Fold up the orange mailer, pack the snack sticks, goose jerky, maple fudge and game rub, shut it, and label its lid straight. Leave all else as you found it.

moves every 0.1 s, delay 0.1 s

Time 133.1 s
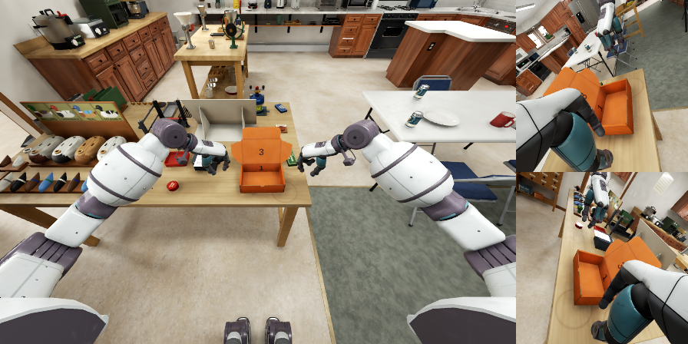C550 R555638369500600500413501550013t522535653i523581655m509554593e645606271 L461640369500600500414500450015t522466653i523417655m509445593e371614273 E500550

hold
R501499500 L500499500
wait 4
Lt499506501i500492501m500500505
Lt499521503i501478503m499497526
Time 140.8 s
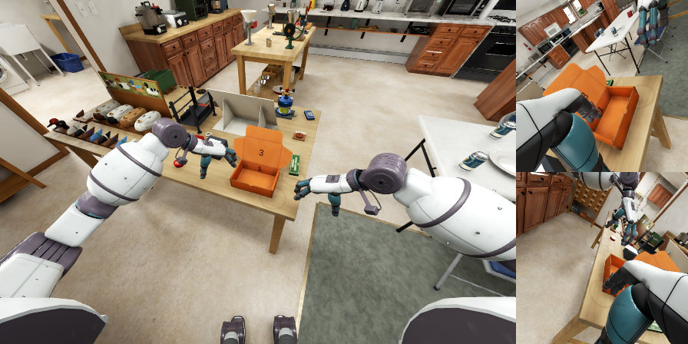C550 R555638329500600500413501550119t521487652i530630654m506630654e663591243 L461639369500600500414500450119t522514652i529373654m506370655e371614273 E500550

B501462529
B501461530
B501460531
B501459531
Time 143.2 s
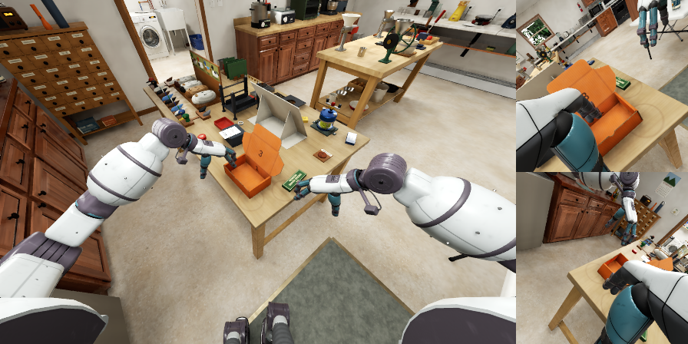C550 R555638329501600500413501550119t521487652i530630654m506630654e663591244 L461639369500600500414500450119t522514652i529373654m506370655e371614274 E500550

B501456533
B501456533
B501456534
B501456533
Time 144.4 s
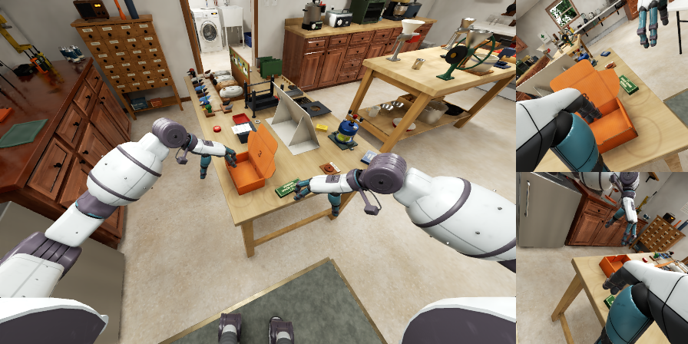C550 R555638329500600500413501550119t521487652i530630654m506630654e663591243 L461639369500600500414500450119t522514652i529373654m506370655e371614274 E500550

B501461529
B501462529
B501462529
B501463528
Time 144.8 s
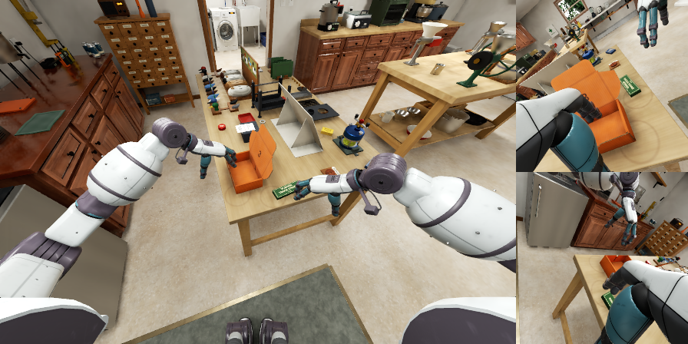C550 R555638329500600500413501550119t521487652i530630654m506630654e663591243 L461639369500600500414500450119t522514652i529373654m506370655e371614274 E500550

B501464527
B501465527
B500465526
B500466526
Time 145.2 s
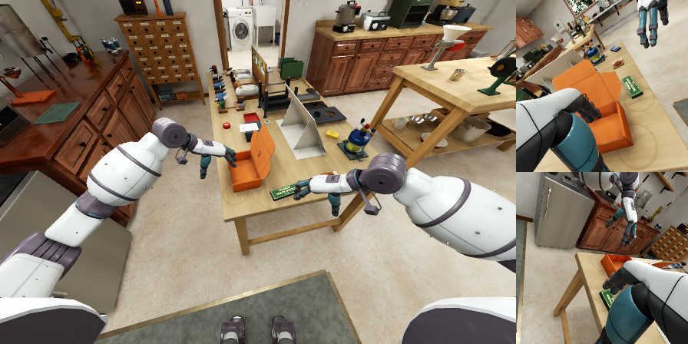C550 R555638329500600500413501550119t521487652i530630654m506630654e663591243 L461639369500600500414500450119t522514652i529373654m506370655e371614273 E500550

B500467525
B501468524
B501469523
B501470522
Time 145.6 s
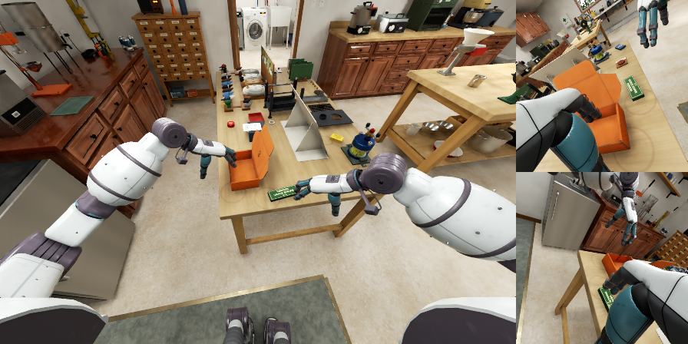C550 R555638329500600500413501550119t521487652i530630654m506630654e663591244 L461639370500600500414500450119t522514652i529373654m506370655e371614274 E500550

B500472522
B500473521
B500473521
B500474520
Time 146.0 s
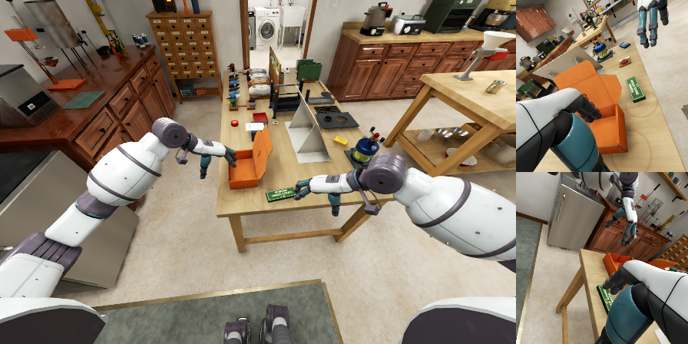C550 R555638329500600500413501550119t521487652i530630654m506630654e663591244 L461639370500600500414500450119t522514652i529373654m506370655e371614274 E500550

B500475519
B501477517
B501477516
B500479516
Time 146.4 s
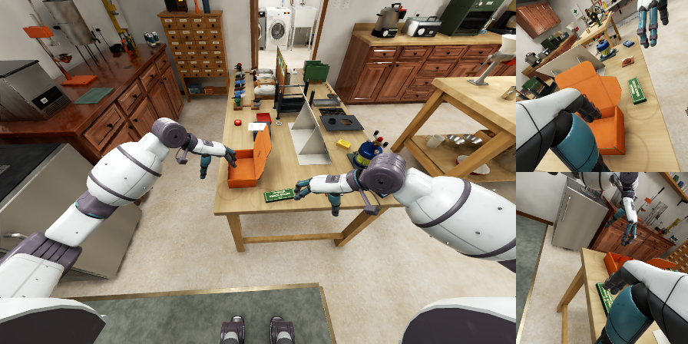C550 R555638329500600500413500550119t521487652i530630654m506630654e663591243 L461639369500600500414500450119t522514652i529373654m506370655e371614274 E500550

B500480516
B500481515
B500482513
B500484512
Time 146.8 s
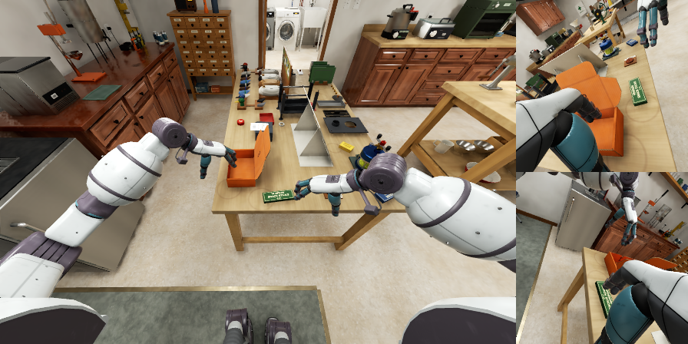C550 R555638329500600500413501550119t521487652i530630654m506630654e663591243 L461639370500600500414500450119t522514652i529373654m506370655e371614274 E500550

B500485511
B500486511
B500487510
B500489509
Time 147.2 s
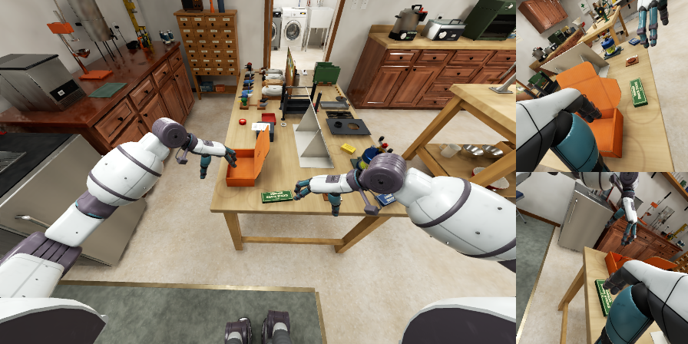C550 R555638329500600500413500550119t521487652i530630654m506630654e663591243 L461639369500600500414500450119t522514652i529373654m506370655e371614274 E500550

B500490507
B500491506
B500492506
B500494505
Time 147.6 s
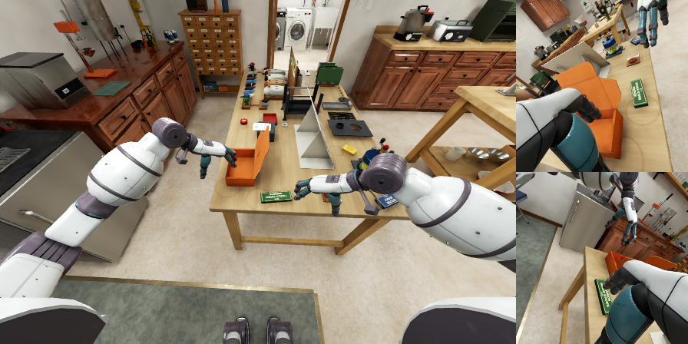C550 R555638329500600500413500550119t521487652i530630654m506630654e663591243 L461639369500600500414500450119t522514652i529373654m506370655e371614274 E500550

B500495504
B500497502
B500498502
hold
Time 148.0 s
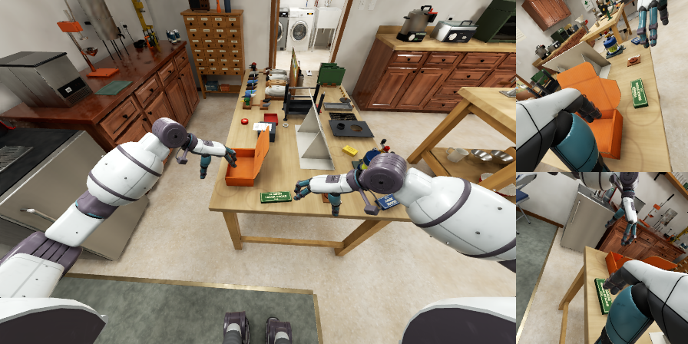C550 R555638329500600500413500550119t521487652i530630654m506630654e663591243 L461639369500600500414500450119t522514652i529373654m506370655e371614274 E500550

hold
hold
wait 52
R510501503500502500500t500505501i500499500m500499500
R522503505500504500500t500509501i500496501m500495500
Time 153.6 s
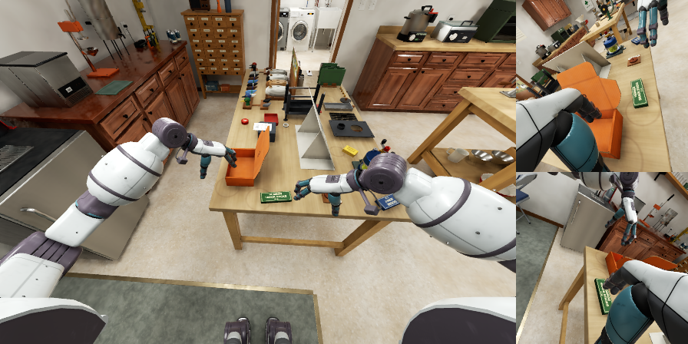C550 R556638330500600500414501550119t521488652i530629654m506630654e663591243 L461639369500600500414500450119t522514652i529373654m506370655e371614273 E500550

R538505509500507500500t500511501i500493501m500492500
R548507511500510500500t500511500i500491500m500490500
R558507514500512500500t500511500i500490500m500489500
R563508516500513500500t500511500i500490500m500489500
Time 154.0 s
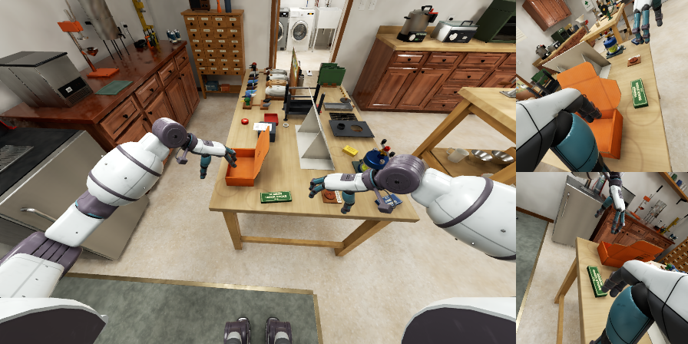C550 R574641334500600499421500561096t522502653i530618654m506619654e670576236 L461639369500600500414500450119t522514652i529373654m506370655e371614274 E500550

R566509517501513500500t500506500i500490500m500489500
R566509517501513500500t500504500i500499500m500499500
R566509516500513499500t500507500i500498500m500500501
R566508517500513499500t500501500i500498500m500498500
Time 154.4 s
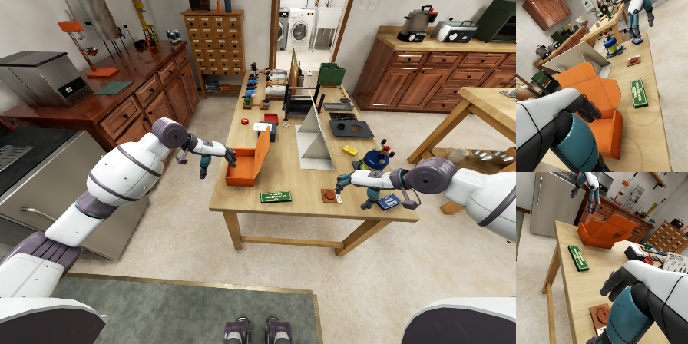C550 R600644341500600500433500574081t522510653i530612655m506612654e675553232 L461639370500600500414500450119t522514652i529373654m506370655e371614274 E500550

R565509516500513499500t499500500i500495500m500495500
R566509516501514499500t500498500i500496500m500495500
R566509516501514499500t500502500i500499500m500501500
R566508516501513499500t500506500i500498500m500500499
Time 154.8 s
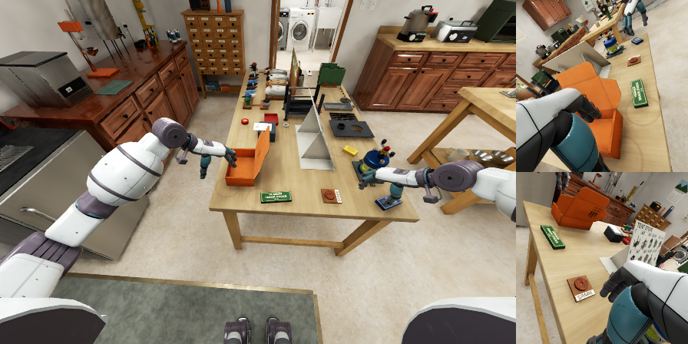C550 R627648348500600500448500586076t521511653i529607655m506607655e676539233 L461639369500600500414500450119t522514652i529373654m506370655e371614273 E500550

R562508515500512500500t500499500m500498500
R557507514500511500500t500498500
R548506511500510499500
R538505509500508499500
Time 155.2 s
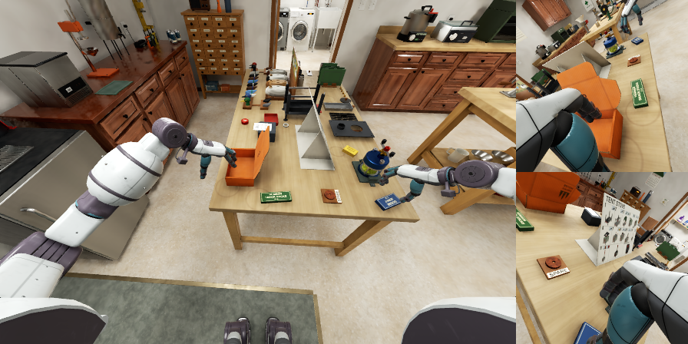C550 R650651354499600500462500593074t521511653i529606655m506606654e676542233 L461639369500600500414500450119t522514652i529373654m506370655e371614273 E500550

R521503505500505499500t500499500
R508502502
R500500500
hold
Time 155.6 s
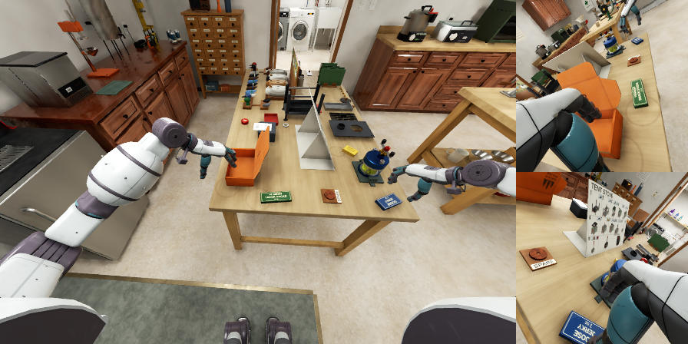C550 R656652355500600500467500594074t521511653i529605655m506605654e676544232 L461639369500600500414500450119t522514652i529373654m506370655e371614274 E500550

hold
R501513499
R501526498
R501535497500499500500
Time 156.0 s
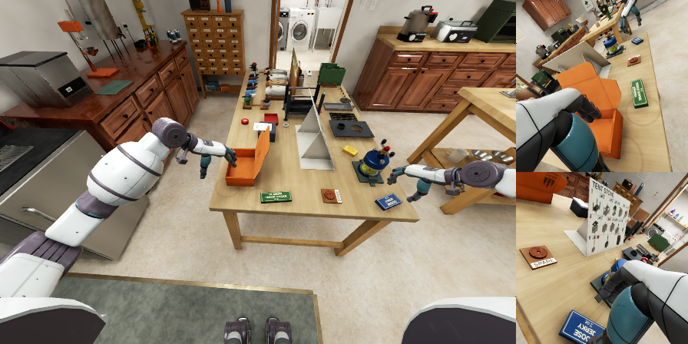C550 R656657355500600499466501594075t521510653i529605655m506605654e676549232 L461639369500600500414500450119t522514652i529373654m506370655e371614274 E500550

R502532499
R501529499
R500525499
R500522499
